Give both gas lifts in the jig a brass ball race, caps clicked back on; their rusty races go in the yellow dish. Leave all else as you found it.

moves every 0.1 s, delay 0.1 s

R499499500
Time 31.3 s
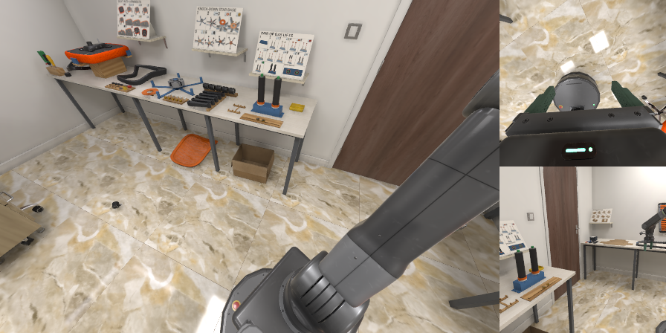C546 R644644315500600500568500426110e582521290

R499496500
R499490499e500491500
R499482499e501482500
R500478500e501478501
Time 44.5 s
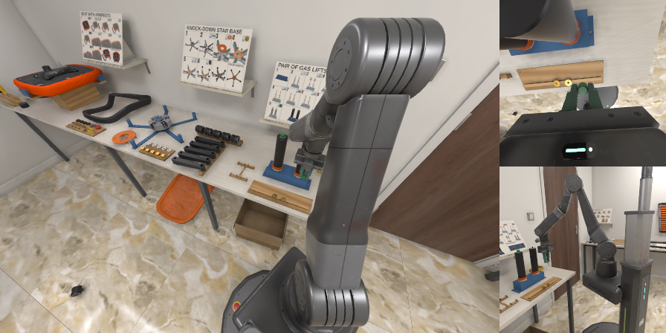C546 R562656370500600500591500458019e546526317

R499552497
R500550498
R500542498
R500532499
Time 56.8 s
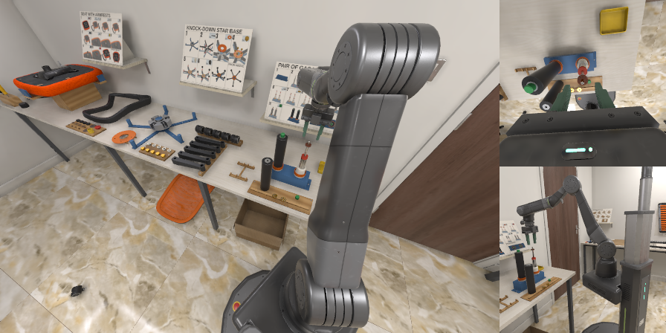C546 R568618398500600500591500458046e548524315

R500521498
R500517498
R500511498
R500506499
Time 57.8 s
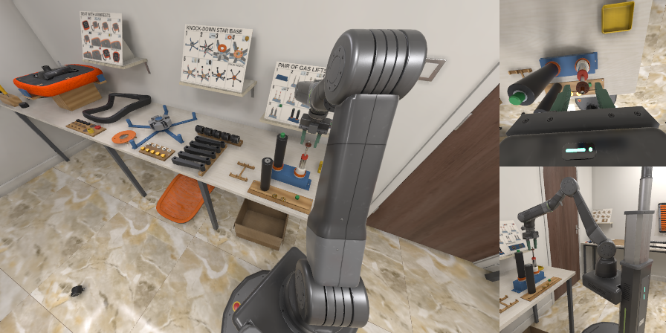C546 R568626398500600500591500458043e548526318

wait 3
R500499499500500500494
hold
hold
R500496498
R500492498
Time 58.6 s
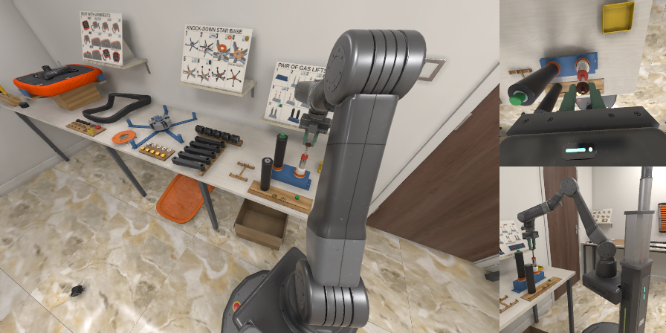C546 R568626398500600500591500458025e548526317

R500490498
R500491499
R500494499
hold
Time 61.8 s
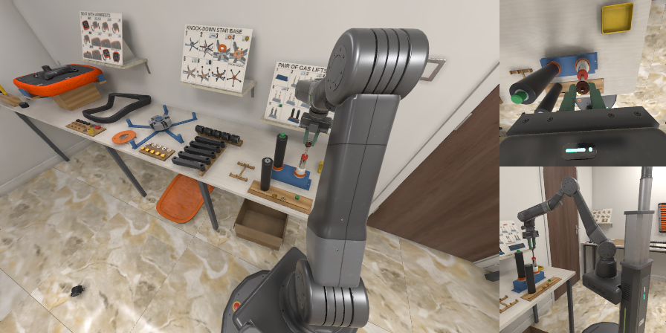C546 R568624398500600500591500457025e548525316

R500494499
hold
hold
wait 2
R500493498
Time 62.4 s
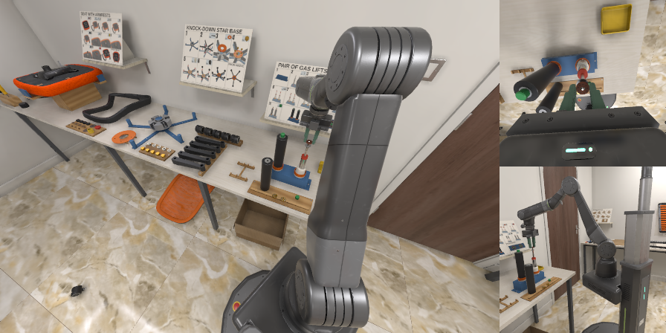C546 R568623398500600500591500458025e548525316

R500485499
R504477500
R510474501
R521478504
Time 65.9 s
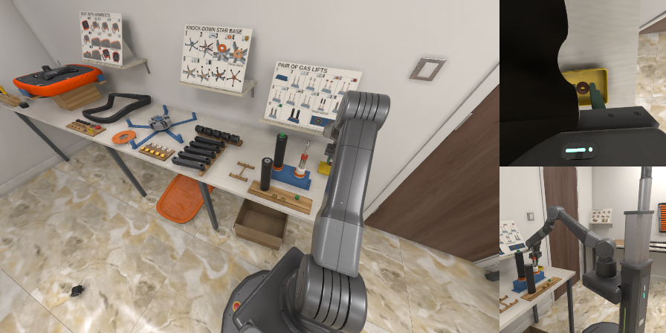C546 R618680420508598519591501458025e575563350

R501518501
R500512499
R500505498
R500502498500500500510
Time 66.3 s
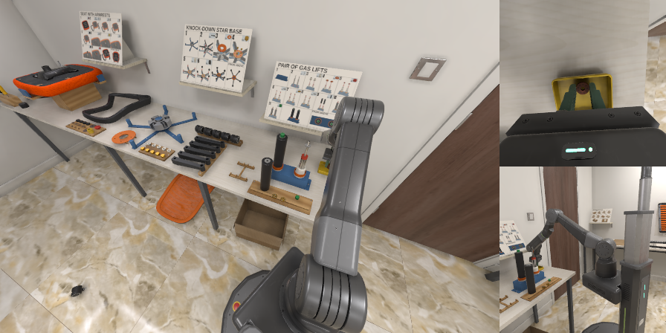C546 R618687421509598520591500458025e576567352

R500500499500500500509
hold
hold
hold
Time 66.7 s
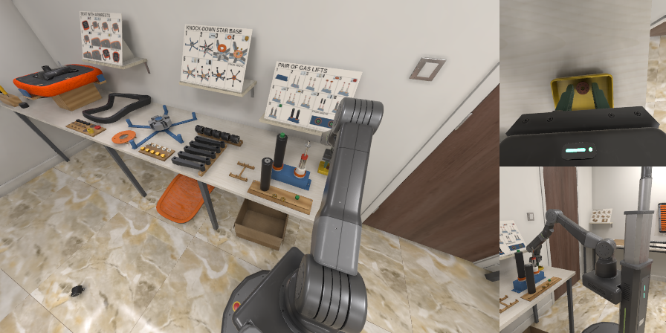C546 R618688421509598520591500458034e576567352

hold
R500492499
R500484498
R498478496499500501500
R497477494498500501500
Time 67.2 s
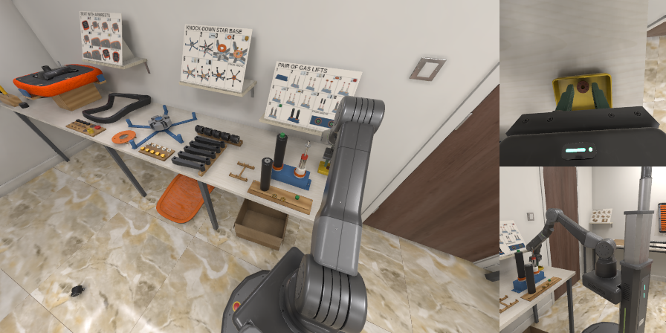C546 R618682420509598519591500458034e575563350

R495483489495500502500
R492489484492500504500
R489492479489500505500
R487492473488500506500
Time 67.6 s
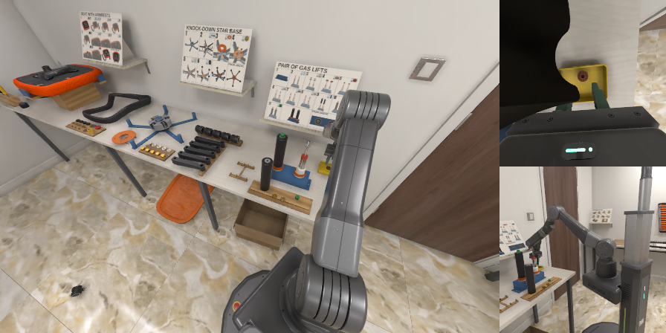C546 R615677415505599511591500458034e574560348

R484494462492500504500
R482497453496500502500
R480498448
R480499447
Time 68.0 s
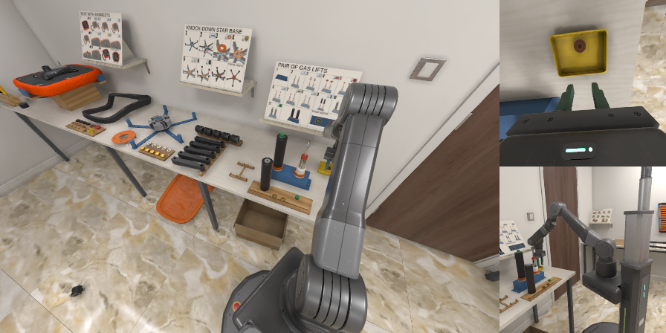C546 R608675398500600500591500458034e571550341

R479499448
R476499450500500500504
R469499454
R462499459
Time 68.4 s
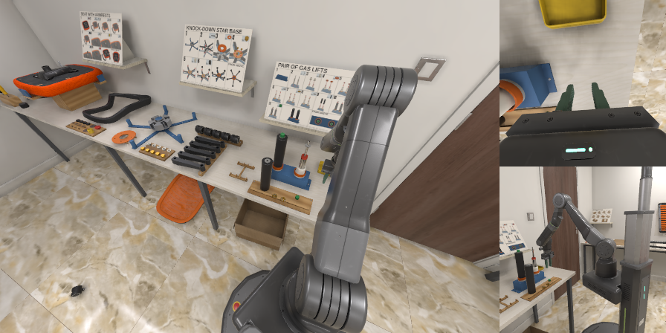C546 R598675377500600501591500458034e566539332

R456499469
R451500478
R447500488
R445499495
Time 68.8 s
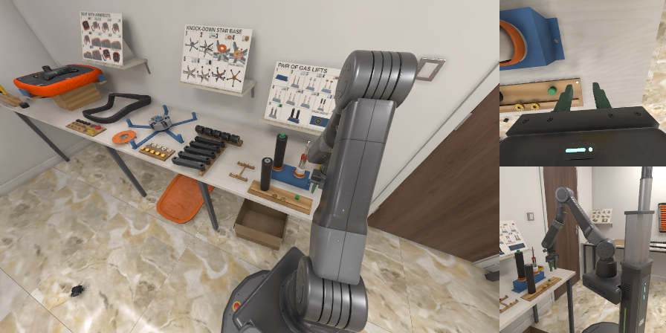C546 R578675365500600500591500458038e553534329

R445500499
R446503501
R450507502
R458510502
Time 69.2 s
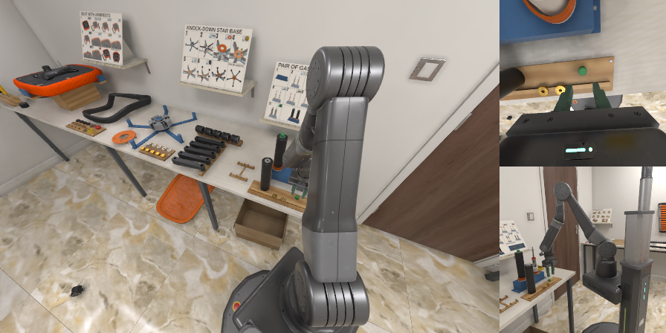C546 R552677365500600500591500458038e539534329

R474512501
R489512500
R497508500
hold
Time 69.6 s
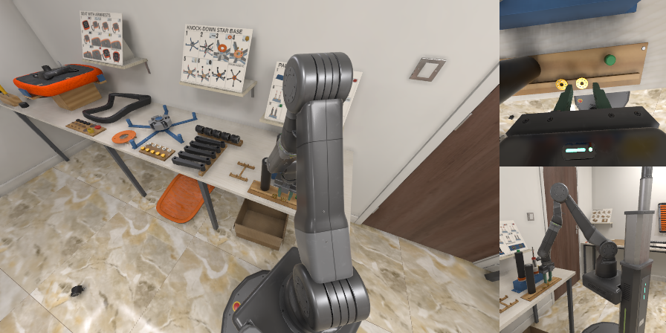C546 R544681365500600500591500457038e533537332

hold
hold
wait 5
R500499500500500500497
hold
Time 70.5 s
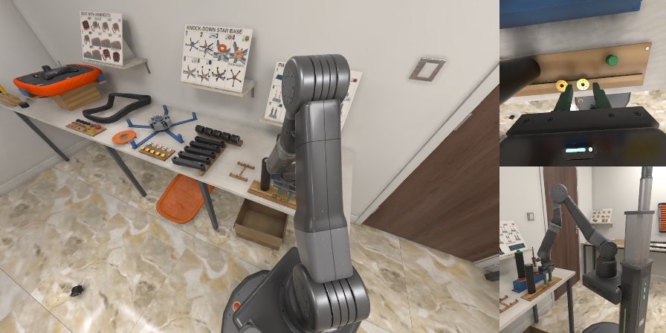C546 R544681366500600500591500458038e534537332

hold
hold
hold
hold
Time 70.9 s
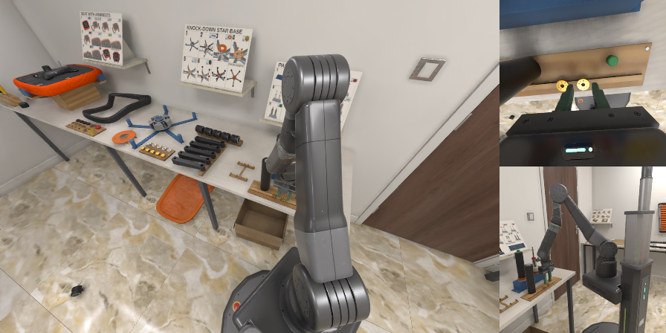C546 R544681366500600500591500458035e534537332

hold
R501503500
R501507500
R500508500
R500508499
R500505499
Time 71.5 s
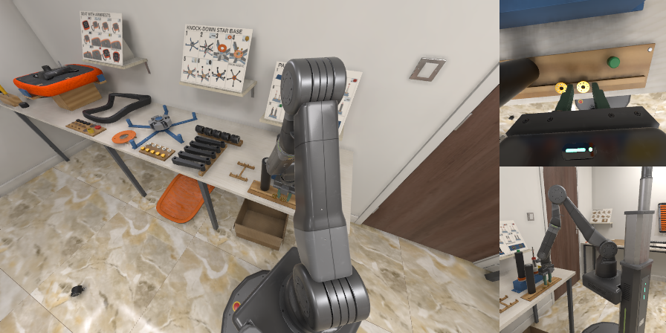C546 R544684366500600500591500458035e533540335

R501502499
hold
R500500499
R500500499500500500485
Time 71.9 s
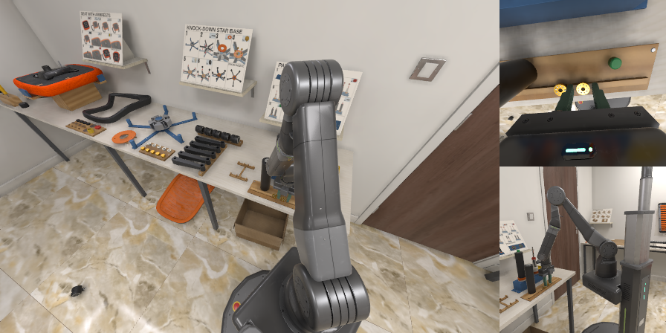C546 R544686366500600500591500458035e533540336

hold
hold
hold
hold
hold
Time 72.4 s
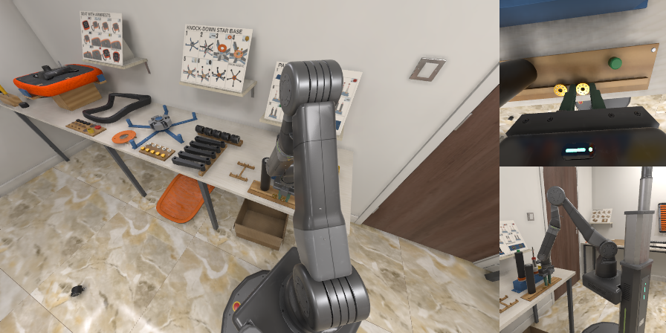C546 R544686366500600500591500458025e533540336

R500499499500500500493
R500499499500500500504
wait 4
R500493499
R500485499
R501473499
R501461500
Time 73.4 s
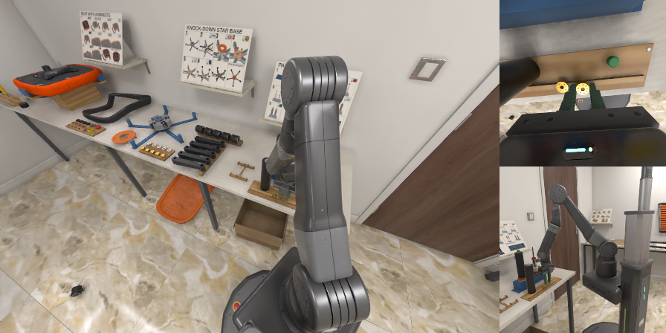C546 R544679366500600500591500458025e534536330

R501453501
R502450502
R503449503
R505449505
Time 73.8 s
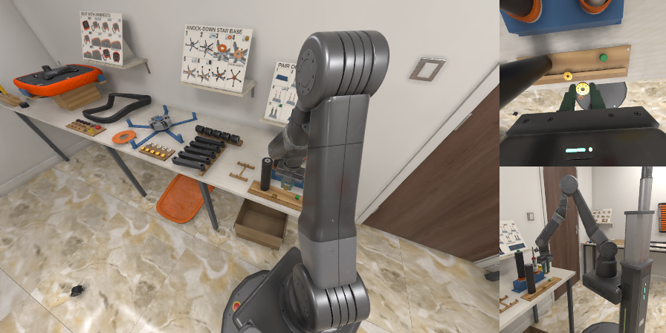C546 R545655368500600500591500458025e537524314

R507449507
R508450510
R510452513
R513454517
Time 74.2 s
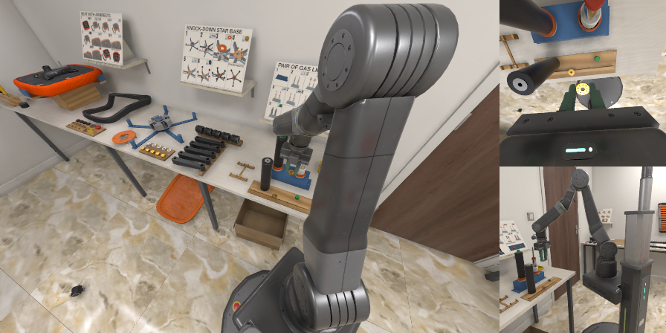C546 R548636372500600500591500458025e541518301

R517457521
R521461525
R524468530
R526475534
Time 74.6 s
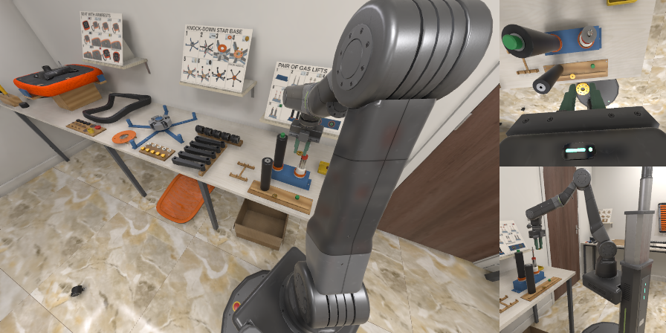C546 R557619383500600500591500458025e544518302

R527483534
R525490531
R518495523
R511498514
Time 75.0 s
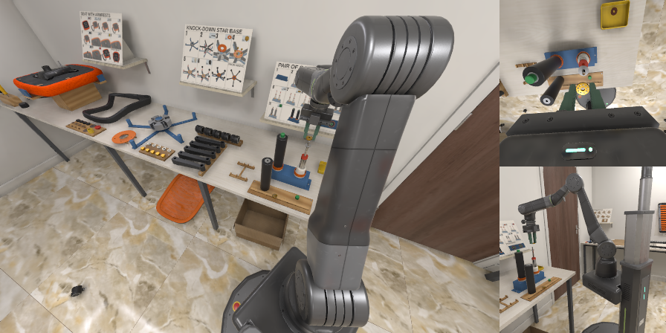C546 R567614396500600500591500458025e547523312

R505499506
R502499501
hold
hold
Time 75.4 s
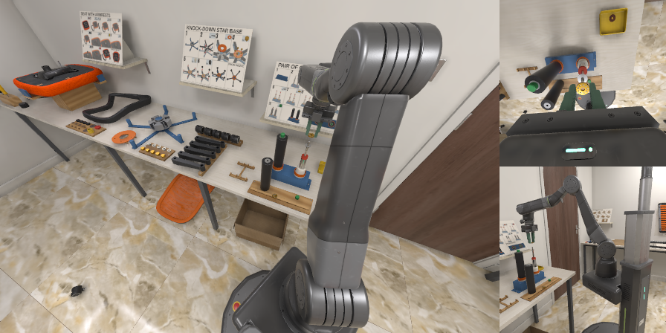C546 R569614398500600500591500458025e548524313

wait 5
R499499498
hold
hold
hold
R500505498
R500512498
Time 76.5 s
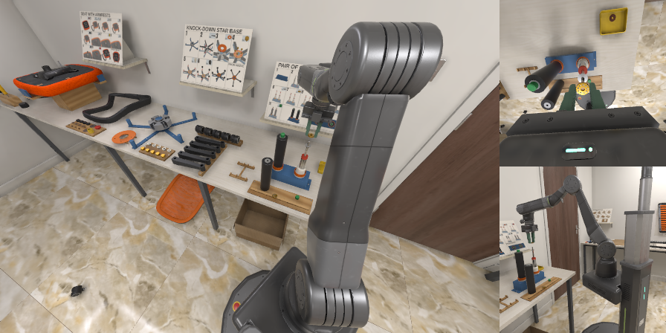C546 R568614398500600500591500458025e548524313

R500515499
R500514499
R500514498
R500513498
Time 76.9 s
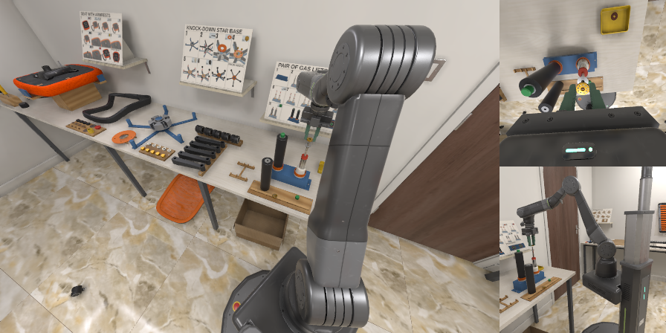C546 R568621398500600500591500458025e548525316

R500512498
R500510499
R500506499
R500502499500501500511
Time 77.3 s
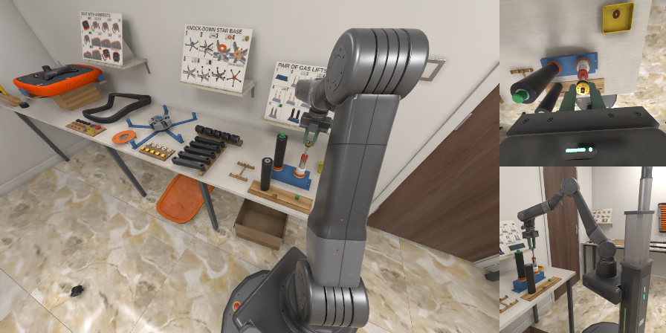C546 R568626398500600500591500458025e548526317

hold
hold
hold
hold
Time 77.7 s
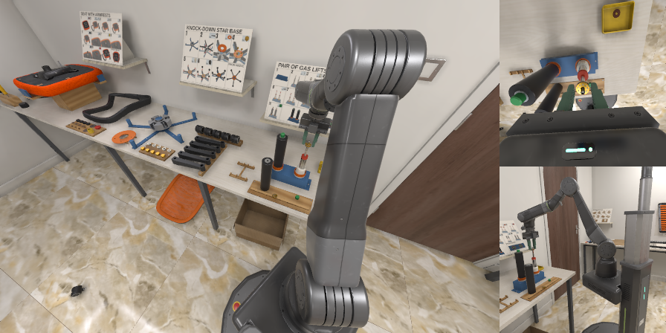C546 R568626398500600500590500457036e548526318

hold
R500493498
R499486498
R493481497
R484479495500500500536
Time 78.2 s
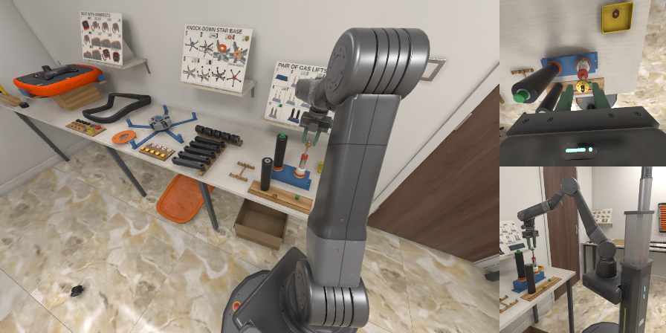C546 R568623398500600500590500457036e547525315

R470483491
R459489488
R452495486
R450500486
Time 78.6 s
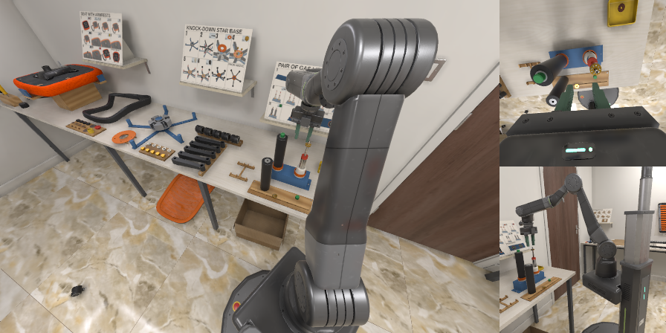C546 R553616394500600500590500457048e541521309

R449505486
R451510486
R457517488
R465524491
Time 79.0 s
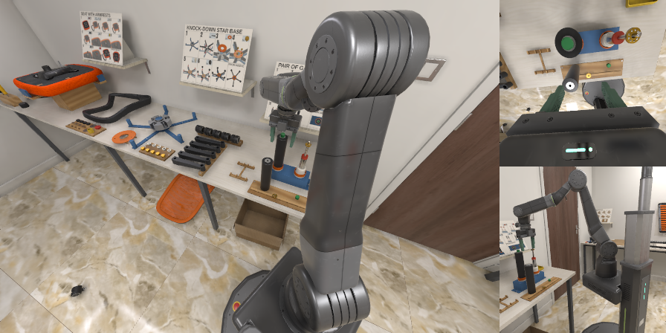C546 R530621388500600500590500457072e534521306

R478530494
R490533496
R497527498
R500518499
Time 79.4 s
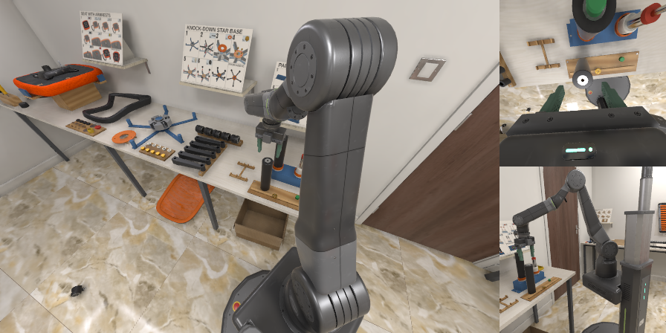C546 R523633387500600500590500457072e530523311

R501508499
hold
hold
hold
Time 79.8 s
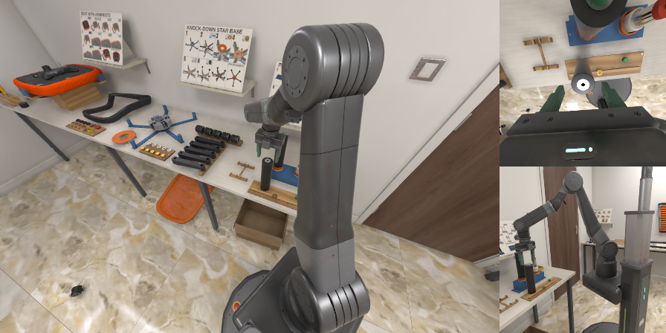C546 R523637387500600500590500457072e530524312

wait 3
R500504499
R500509499
R501517500
R501522500
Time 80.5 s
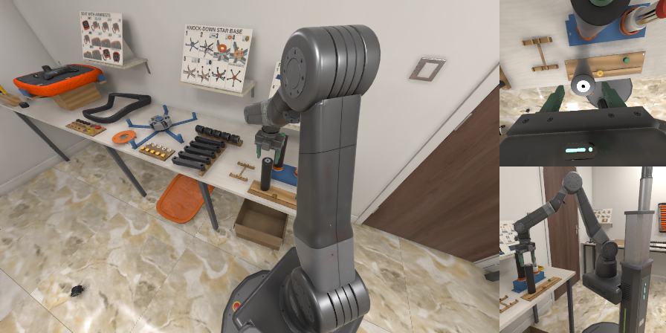C546 R523641387500600500590500457072e529525314

R501521500
R501517499
R501512499
R501508499501500500468
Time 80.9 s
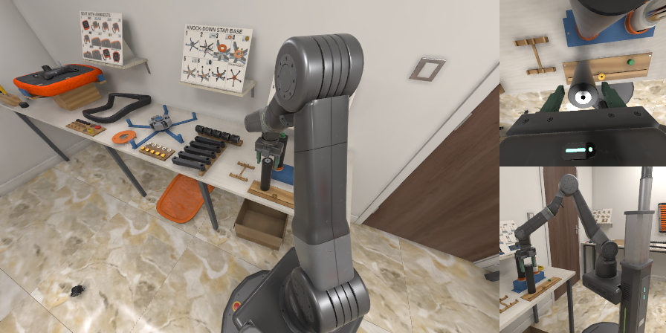C546 R523649387500600500590500457072e528528318

R500505499
R500502499
hold
hold
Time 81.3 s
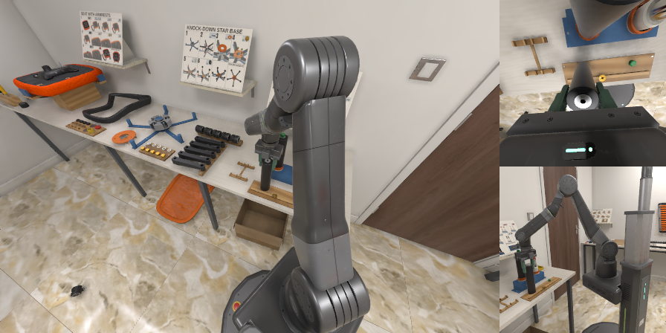C546 R523650387500600500590500457051e528528319

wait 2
R501494499
R503487498
R512481494
R522479490
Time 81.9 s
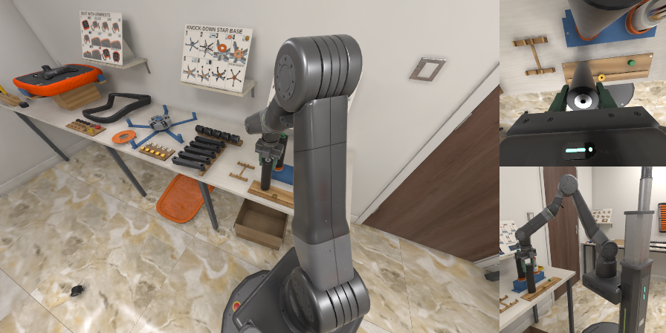C546 R525647386500600500590500457051e530526316

R533484484
R541491481
R542499481
R536505483
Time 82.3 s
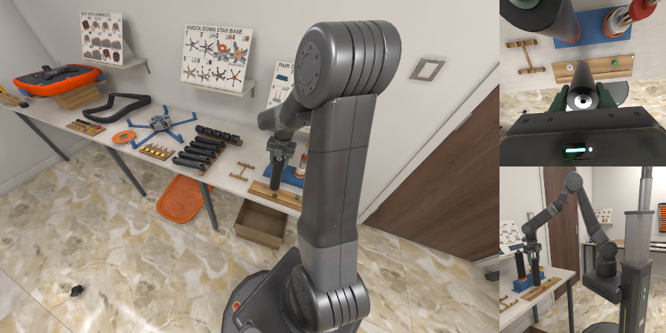C546 R542643379500600501590501457051e537522310

R524511488
R513513494
R505512497
R501509498
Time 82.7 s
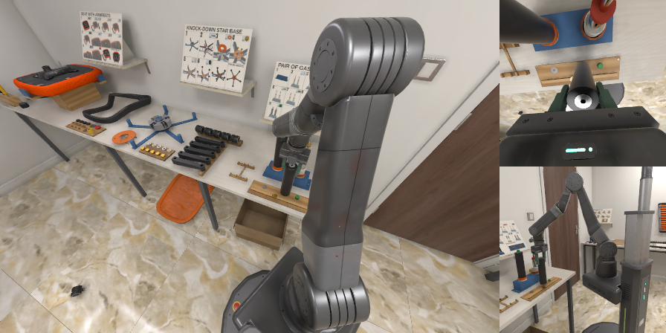C546 R549649376500600500590500457051e540523312

R500504499
R500502499500499500513
hold
R500500499500500500500
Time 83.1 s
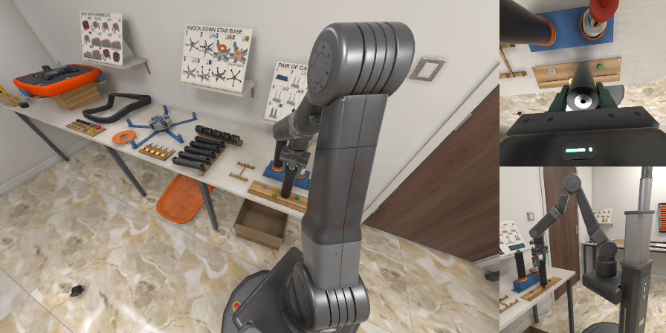C546 R549650376500600500591500458051e540524313

hold
hold
R500500499
hold
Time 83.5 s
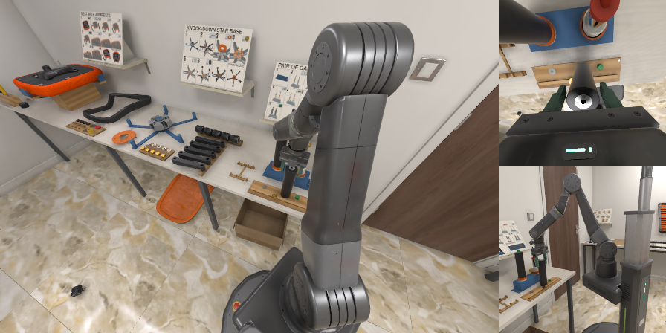C546 R549651376500600500590500457064e539524313

hold
R500493499
R500484499
R500471499
R498463500500500500482
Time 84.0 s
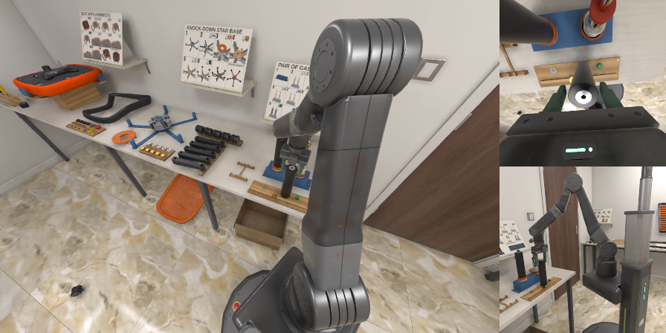C546 R549644376500600500590500457064e540521309

R492466502
R486476505
R476488511
R468497514
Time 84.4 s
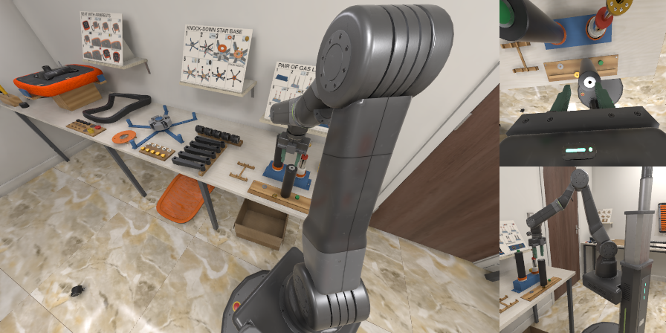C546 R542633379500600500590500457046e538520304

R464505515
R466513514
R472526512
R478538509
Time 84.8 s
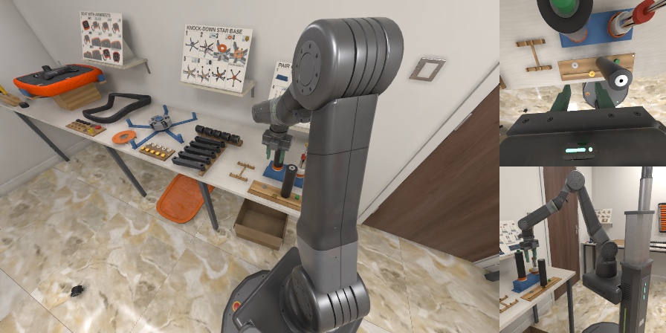C546 R528639385500600500590500457046e531524312

R486546506
R493551503
R498553500
R500553499
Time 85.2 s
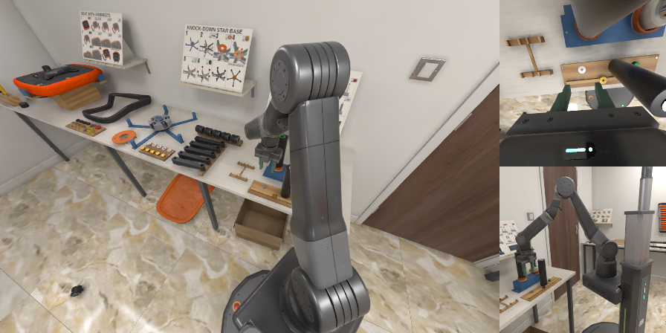C546 R523662387500600500590500457046e526533326

R501549499
R501545499
R500533499
R500520499
